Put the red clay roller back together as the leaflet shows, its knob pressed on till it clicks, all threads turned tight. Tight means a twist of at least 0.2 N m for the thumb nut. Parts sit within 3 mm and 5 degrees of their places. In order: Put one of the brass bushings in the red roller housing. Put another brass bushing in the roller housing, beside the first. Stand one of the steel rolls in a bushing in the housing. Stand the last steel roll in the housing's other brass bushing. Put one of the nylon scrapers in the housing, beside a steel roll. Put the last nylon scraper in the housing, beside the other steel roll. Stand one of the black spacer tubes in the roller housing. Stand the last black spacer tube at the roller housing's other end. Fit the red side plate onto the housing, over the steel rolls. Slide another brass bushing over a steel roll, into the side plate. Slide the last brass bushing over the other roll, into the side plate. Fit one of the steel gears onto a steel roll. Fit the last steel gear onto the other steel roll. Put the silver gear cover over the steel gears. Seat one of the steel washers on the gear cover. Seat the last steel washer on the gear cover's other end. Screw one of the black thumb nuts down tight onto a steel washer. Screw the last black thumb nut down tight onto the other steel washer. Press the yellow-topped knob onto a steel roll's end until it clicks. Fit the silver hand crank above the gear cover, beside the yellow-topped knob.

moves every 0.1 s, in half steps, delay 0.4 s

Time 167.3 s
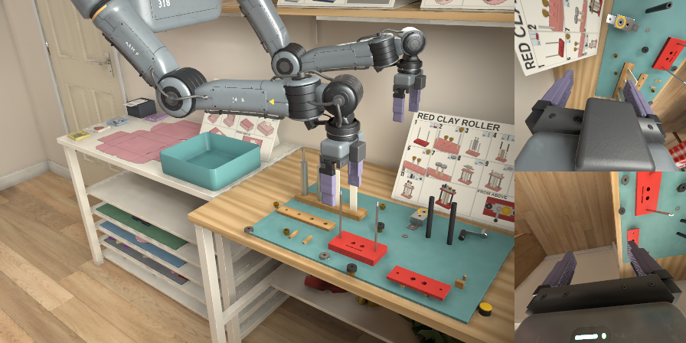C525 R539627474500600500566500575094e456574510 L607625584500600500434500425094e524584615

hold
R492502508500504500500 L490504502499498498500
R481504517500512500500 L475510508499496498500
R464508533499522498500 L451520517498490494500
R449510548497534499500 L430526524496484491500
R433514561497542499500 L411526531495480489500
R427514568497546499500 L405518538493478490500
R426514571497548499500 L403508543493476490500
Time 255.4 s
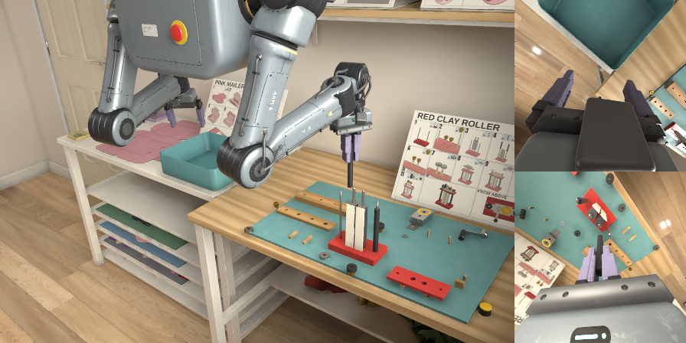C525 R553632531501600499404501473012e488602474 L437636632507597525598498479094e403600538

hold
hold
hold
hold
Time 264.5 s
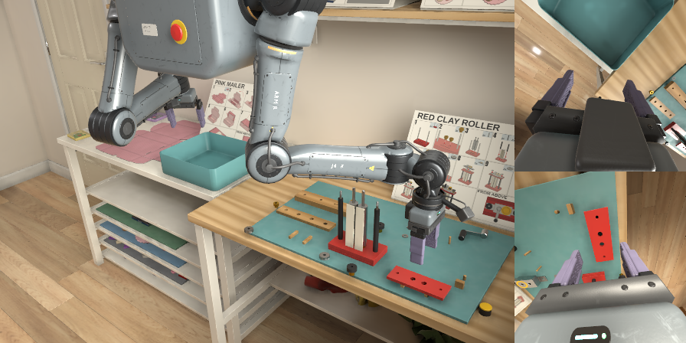C525 R589673479500600498434499425070e501607487 L437636632507597525598498479094e404600538

R509522501498498496500e507500480
R504522505501500497500e507500480
R495522504e507500480
R492520506504500500500e507500482
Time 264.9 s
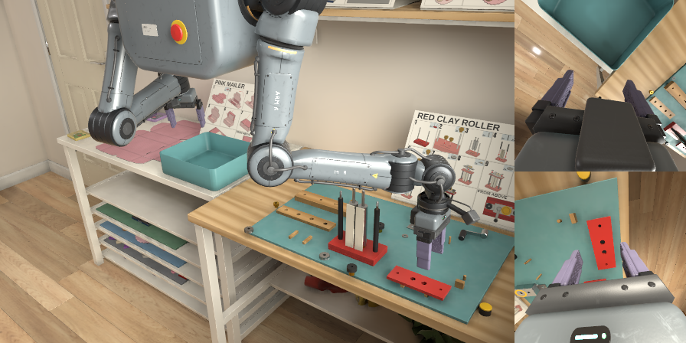C525 R592677477502600494434497425070e502607482 L437636632507597525598498479094e403600538

R486518508507500501500e508500483
R485514506507502501500e507498486
R481514506506502504500e506498489
R483510505506500504500e505500491
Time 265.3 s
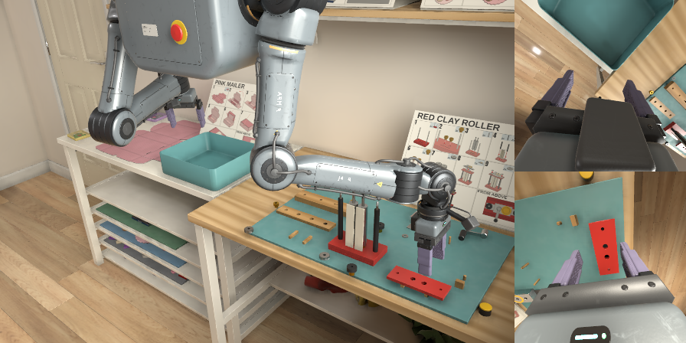C525 R593681478504600493435497424070e503607477 L437636632507597525598498479094e403600538

R486508502504500505500e504500494
R489504500e503500497
hold
hold
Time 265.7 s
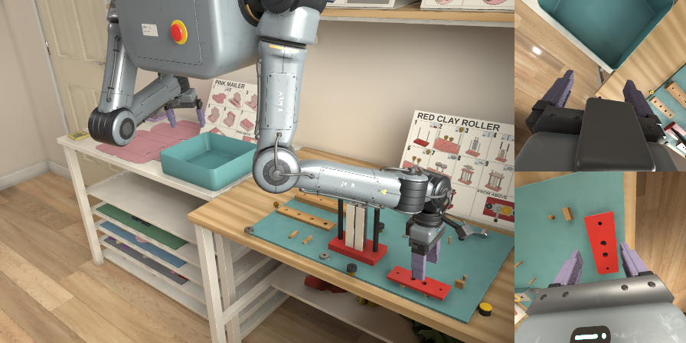C525 R590685479502600498434500425070e505606473 L437636632507597525598498479094e403600538

hold
hold
hold
hold
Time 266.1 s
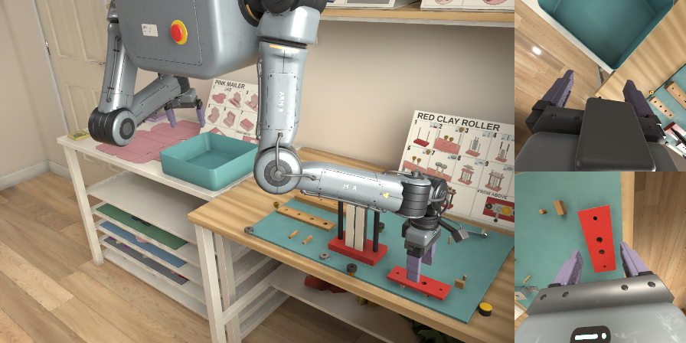C525 R587686479500600500434500425070e505606472 L437636632507597525598498479094e403600538

R500512500
R498524501502500499500
R497530499
R498530501
R500526500
R500522500
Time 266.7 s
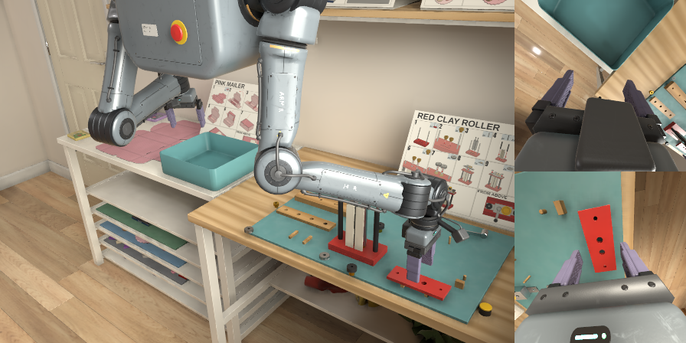C525 R587687480500600500434500425070e505606471 L437636632507597525598498479094e403600538

R500512500
hold
R500500500
R500500500500500500460
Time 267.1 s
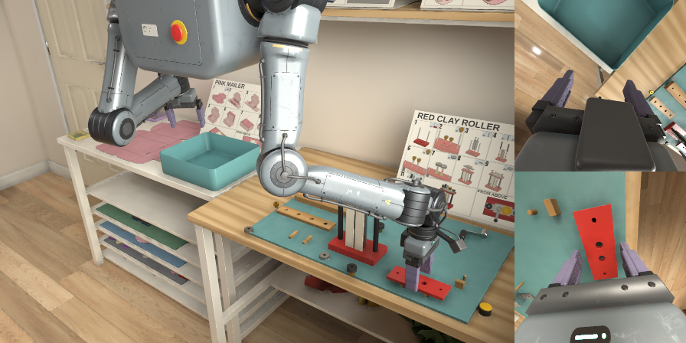C525 R587693480500600500434500425070e507606467 L437636632507597525598498479094e403600538

R500500500500500500460
R500500500500500500460
hold
R500500500500500500460
R500500500500500500460
R500500500500500500490
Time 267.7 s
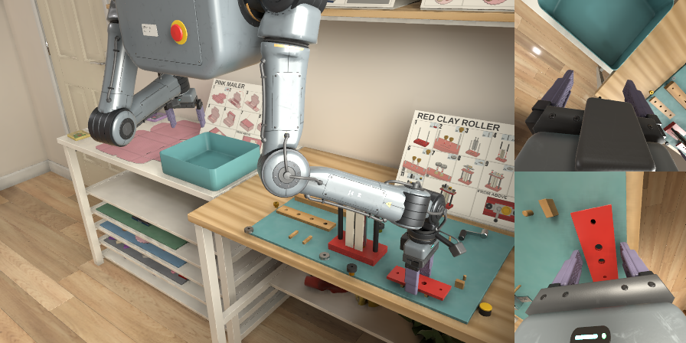C525 R587695480500600500434500425070e508606466 L437636632507597525598498479094e403600538

R500500500500500500490
R500500500500500500490
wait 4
Re505498491
Re514494472
R502500499e523490457
Re528488453
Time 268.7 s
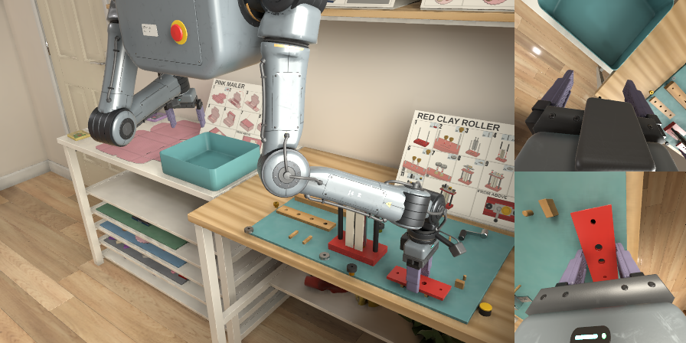C525 R587695480500600500434500425054e508606466 L437636632507597525598498479094e403600538

Re530486453
R500500500e533482451
Re537478449
Re540476450
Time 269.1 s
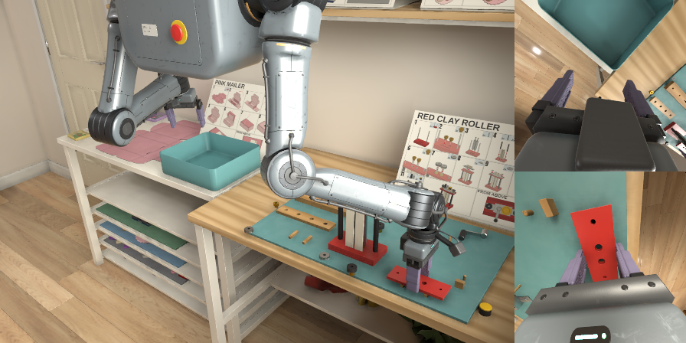C525 R587695480500600500434500425054e510604461 L437636632507597525598498479094e403600538

Re541476452
Re544472455
Re547470458
Re549468462
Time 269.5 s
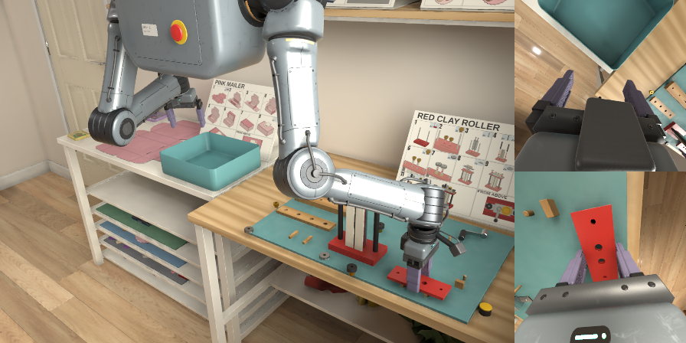C525 R587695480500600500434500425054e518601450 L437636632507597525598498479094e403600538

Re552466465
Re554464468
Re556464474
Re556464478
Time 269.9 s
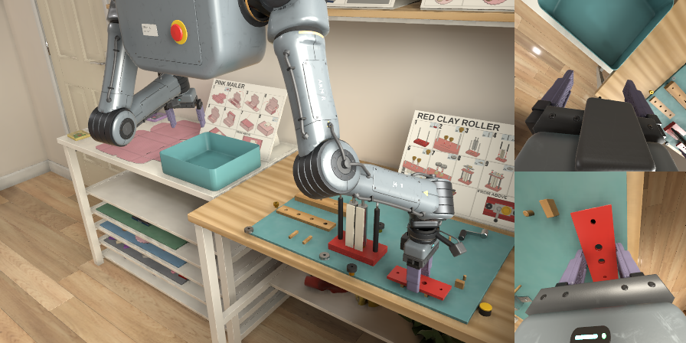C525 R587695480500600500434500425054e527595441 L437636632507597525598498479094e403600538

R498500501e556462483
Re556462489
Re556462494
Re556464498
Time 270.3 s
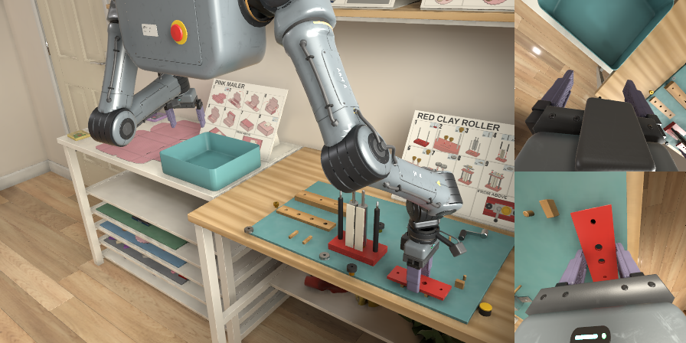C525 R587695480500600500434500425054e539587434 L437636632507597525598498479094e403600538

Re553466501
Re553466506
Re550468509
Re546470511
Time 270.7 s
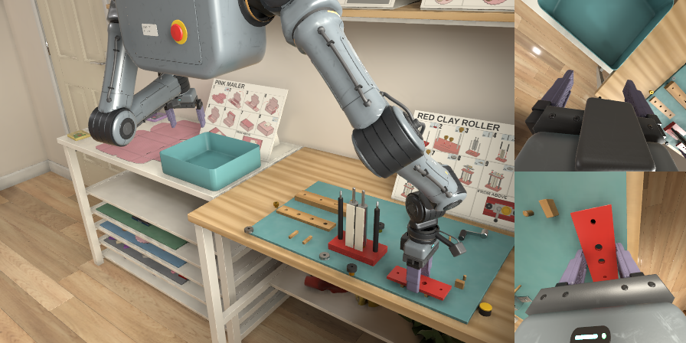C525 R587695480500600500434501425054e551579431 L437636632507597525598498479094e404600538

Re543472514
Re539476516
Re535478516
R500496500e530478513
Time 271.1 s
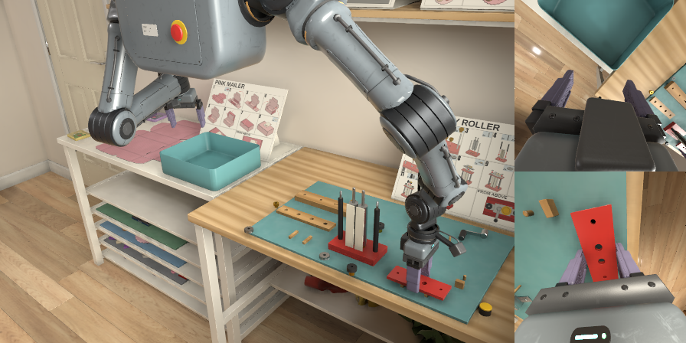C525 R587695480500600500434500425054e563571432 L437636632507597525598498479094e403600538

R500484500e521474504
R500464500
R498440501
R492424506
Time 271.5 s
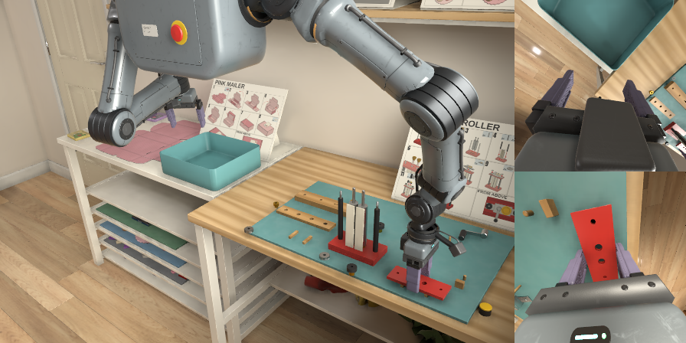C525 R587695480500600500434501425054e571566435 L437636632507597525598498479094e403600538

R479416522
R464416533
R457418538
R456420539
